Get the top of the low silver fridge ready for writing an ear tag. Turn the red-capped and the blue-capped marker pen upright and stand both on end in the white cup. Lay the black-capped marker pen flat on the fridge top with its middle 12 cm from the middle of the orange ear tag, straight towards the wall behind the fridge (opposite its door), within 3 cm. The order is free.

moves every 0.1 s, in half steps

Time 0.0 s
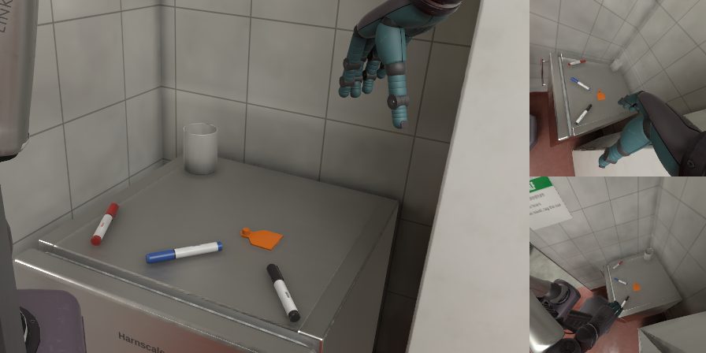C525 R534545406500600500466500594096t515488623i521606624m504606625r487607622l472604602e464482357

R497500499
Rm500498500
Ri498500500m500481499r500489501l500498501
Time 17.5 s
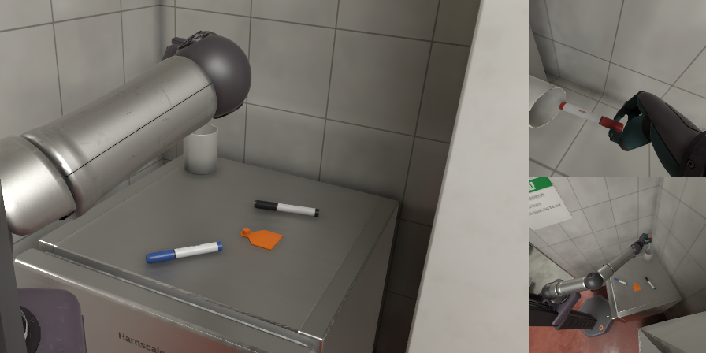C525 R465578555530538588406500533007t515532624i516562625m507545563r490543556l478542551e486544415

R501580497500500504500t502511497
R502600496
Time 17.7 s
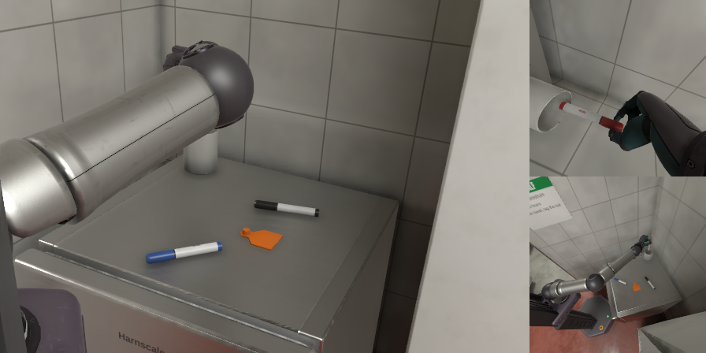C525 R465584555530538588406499533007t515532624i516562625m507545563r490543556l478542551e487548416

R501608497
R500598496
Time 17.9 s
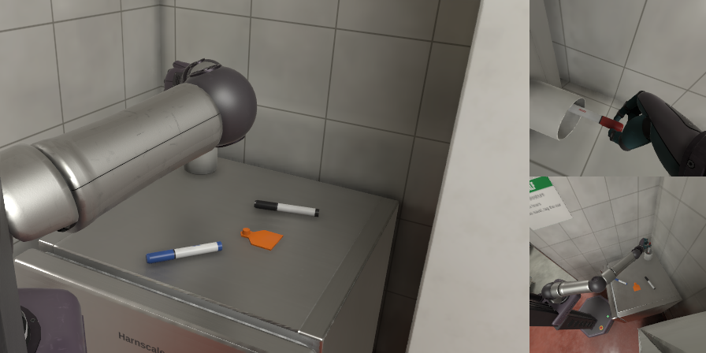C525 R465592555530538588406498533007t516532624i516562625m507545563r490543556l478542551e488554416

R498582497
R498554497
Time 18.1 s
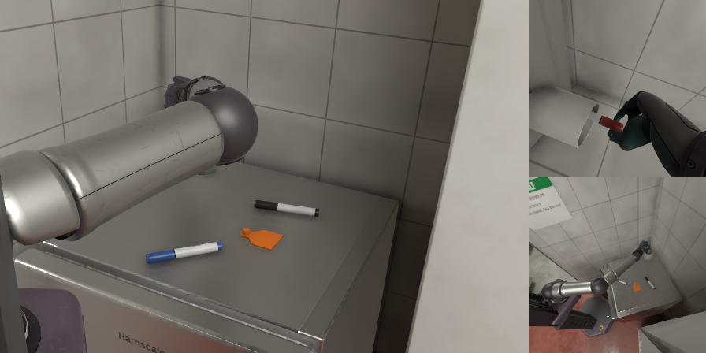C525 R465600555530538588406498533007t516532624i516562625m507545563r490543556l478542551e489560416

R498532497
R498514497
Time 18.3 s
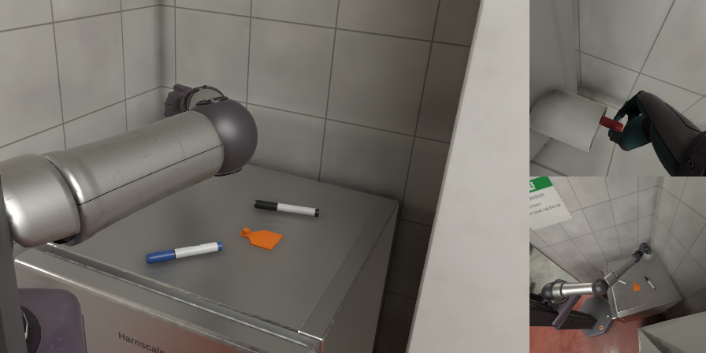C525 R465603555530538588406498533007t516532624i516562625m507545563r490543556l478542551e489563417

hold
hold
